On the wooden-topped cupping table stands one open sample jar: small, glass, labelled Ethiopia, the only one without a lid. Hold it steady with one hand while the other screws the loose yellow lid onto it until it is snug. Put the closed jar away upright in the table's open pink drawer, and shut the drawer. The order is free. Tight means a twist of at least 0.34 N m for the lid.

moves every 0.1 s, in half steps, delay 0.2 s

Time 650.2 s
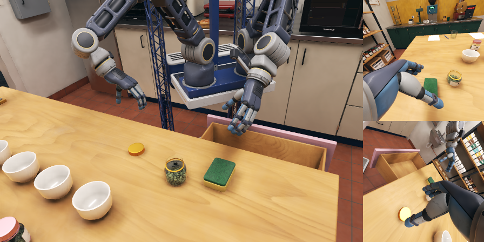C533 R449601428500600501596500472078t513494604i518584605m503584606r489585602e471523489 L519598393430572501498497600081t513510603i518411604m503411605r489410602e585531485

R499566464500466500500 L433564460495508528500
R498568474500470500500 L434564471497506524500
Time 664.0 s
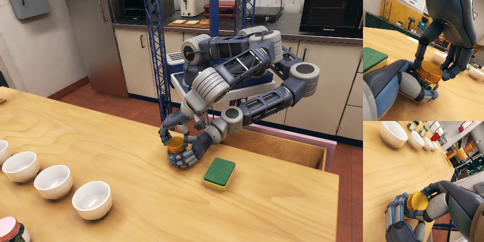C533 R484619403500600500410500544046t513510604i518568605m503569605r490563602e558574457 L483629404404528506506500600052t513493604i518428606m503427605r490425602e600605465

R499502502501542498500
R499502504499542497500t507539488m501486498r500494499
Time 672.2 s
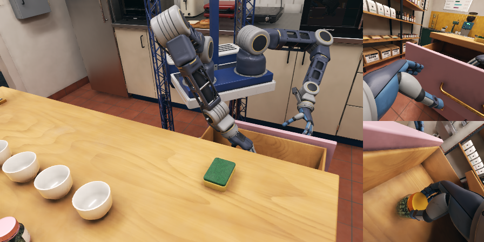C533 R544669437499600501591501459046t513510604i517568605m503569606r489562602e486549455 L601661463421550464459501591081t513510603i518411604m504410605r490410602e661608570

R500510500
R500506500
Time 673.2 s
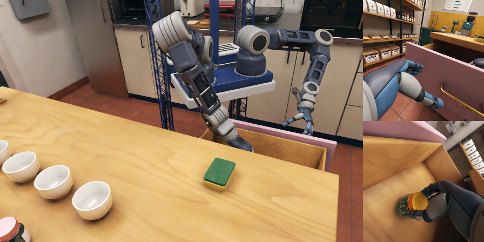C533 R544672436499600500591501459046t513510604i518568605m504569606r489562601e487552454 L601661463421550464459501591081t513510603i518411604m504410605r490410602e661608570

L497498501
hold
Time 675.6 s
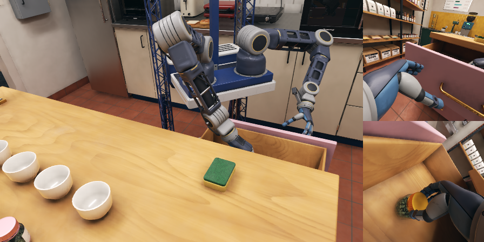C533 R544672436499600500591501459046t513510604i518568605m504569606r489562602e487552454 L600661462421550464459501591081t513510603i518411604m504410605r490410602e661608570

hold
R499498502
hold
R499498502r501496499
hold
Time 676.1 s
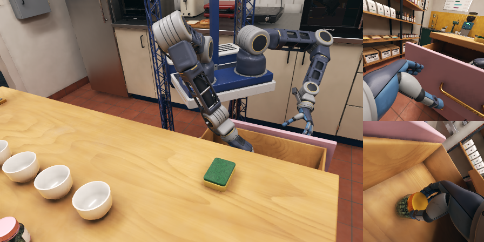C533 R544672436499600500591501459046t512510604i518568605m504569606r489562602e487551454 L600661462421550464459501591081t513510603i518411604m504410605r490410602e661608570

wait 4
R499502502t502535491i499480497m500488497 L499498502
R499506502t500517498i499491499m500494499r500498500 L499498502502502501500
Rt500499500i500501500m500501500r500501500
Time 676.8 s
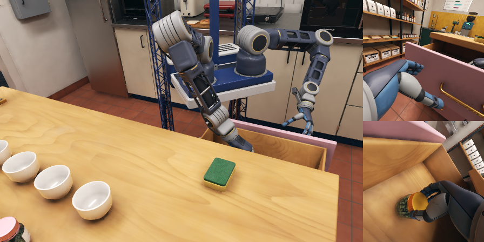C533 R544672436499600500591501459046t512510604i518568605m504569606r489562602e487551454 L600661463421550464459501591081t513510603i518411604m504410605r490410602e661608570

Rt500498500i500503500m500503500r500503500 L499498502
R497500501t500497499i500505500m500505500r500505500
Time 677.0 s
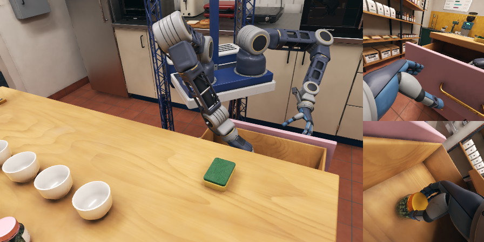C533 R544672436499600500591501459047t512508605i518567605m504568605r489562601e487552454 L600661463421550465459500591081t513510603i518411604m504410605r490410602e662607569

R499492502t500489499i500513500m500513500r500515500
R499472502t501485499i499513500m500512500r500516500
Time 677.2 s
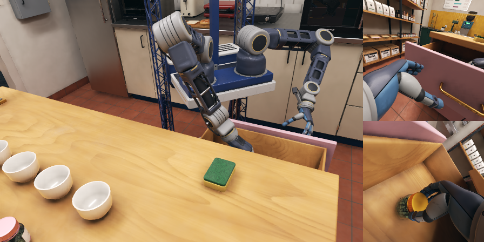C533 R544673436499600500591501459051t512506604i519569605m504570605r489563601e487552454 L600661463421550465460500591081t513510603i518411604m504410605r490410602e662607569

R499452502t501490500i499508500m500507500r500513500
R500424500t500498500r501507500
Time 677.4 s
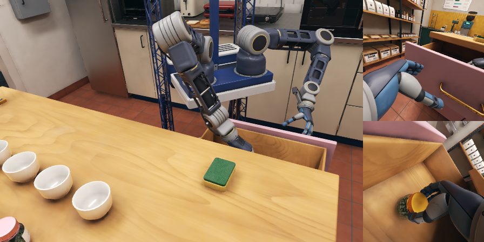C533 R544671437499600501591501459064t512500604i519577606m504578606r489572602e486550455 L600661463421550465459500591081t513510603i518411604m504410605r490410602e662607570

R499404502t500503501 L496498499
R499396502t500503501 L490498484
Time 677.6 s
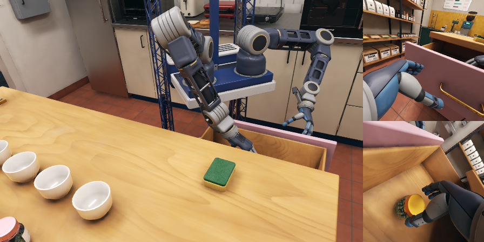C533 R544665436499600500591501459076t513493604i518582606m504582606r489580602e485544459 L600661463421550465460500591081t513510603i518411604m504410605r490410602e662607570

R497396501 L480498469
R496396501t500501500 L477498461
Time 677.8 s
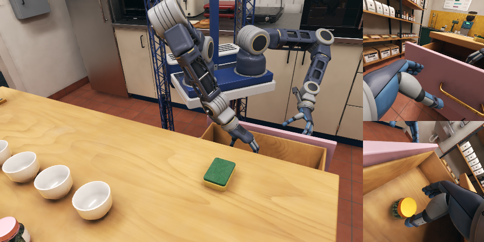C533 R544654437499600500591501459074t513495604i518582606m504582606r490582602e481536466 L600661462421550465459500591081t513510603i518411604m504410605r490410602e662607568

R493396502t500501500 L475498461
R480398502 L469500451
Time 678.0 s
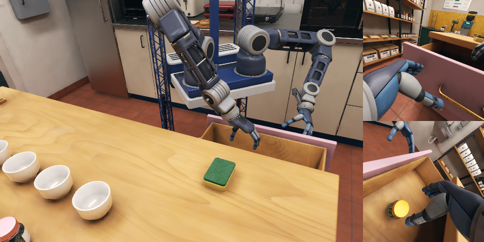C533 R544643436499600500591501459073t513496605i518582606m504582606r490582602e476531474 L598661458421550465460500591081t513510603i518411604m504410605r490410602e663608562

R463404503 L462500440i501498500
R444416504 L452500426
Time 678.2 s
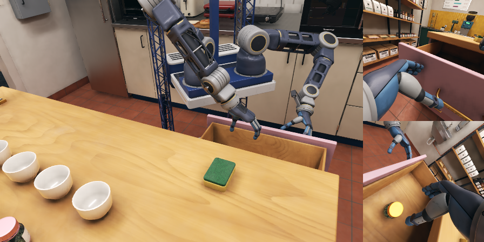C533 R543632437498600500591501459072t513497605i518582606m504582606r490582602e470528481 L596661454421550465459500591081t513510603i516413604m504410605r490410602e663609556

R431428506 L450500419i502496499
R427446504 L447498416
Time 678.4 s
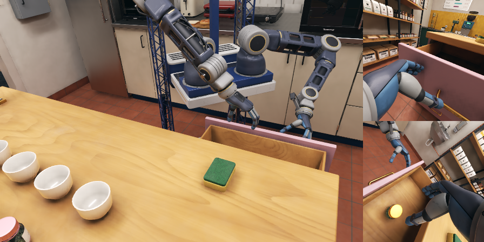C533 R538622437498600500591501459072t513497605i518582606m504582606r490582602e462527489 L592661447421550464459500591081t513510603i517414605m504410605r490410602e663611547

R434464504 L449498417i502495498
R453478504 L449498417
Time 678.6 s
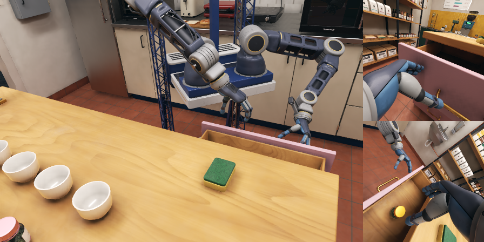C533 R531615437499600500591501459072t513497605i518582606m504582606r490582602e455529497 L587661438421550465459500591081t513510603i517414605m504410605r490410602e661612536

R472486504 L449498417i503494497
R487492502 L451498422
